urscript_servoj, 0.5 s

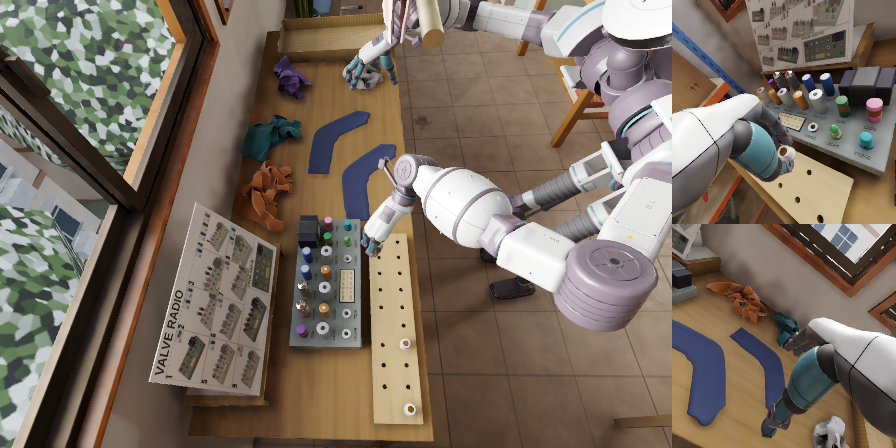R joints 88 58 -39 119 -123 92 -135, 708 -295 1053, 0 0 -100, 100 0 0, 119, tips 21 -14 152, 30 130 154, 6 130 155. L joints 137 47 -116 113 61 -88 116, 741 252 936, 0 0 -100, -67 -74 0, 16, tips 22 -41 153, 33 -78 154, 9 -78 154. Torso joints 395. Base. Camera 817 735 1867, 4 -51 -86, -100 4 -7
servoj([1.5375, 1.0178, -0.6868, 2.0807, -2.1441, 1.6098, -2.3578]) # right
rq_move(0) # right
set_thumb([0.021, -0.014, 0.152]) # right
set_index([0.030, 0.130, 0.154]) # right
set_middle([0.006, 0.130, 0.155]) # right
servoj([2.3956, 0.8189, -2.0284, 1.9661, 1.0723, -1.5355, 2.0243]) # left
rq_move(220) # left
set_thumb([0.022, -0.041, 0.153]) # left
set_index([0.033, -0.078, 0.154]) # left
set_middle([0.009, -0.078, 0.154]) # left
set_torso([0.395])
set_base([0.000, 0.000, 0.0000])

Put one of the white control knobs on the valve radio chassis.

servoj([1.5296, 1.0187, -0.6895, 2.0805, -2.1469, 1.6038, -2.3569]) # right
servoj([2.3354, 0.7070, -2.0049, 1.6967, 1.0942, -1.4866, 1.9532]) # left
rq_move(251) # left
set_thumb([0.022, -0.051, 0.150]) # left
set_index([0.033, -0.073, 0.153]) # left
set_middle([0.009, -0.072, 0.152]) # left
set_torso([0.398])
set_base([0.000, 0.000, 0.0001])
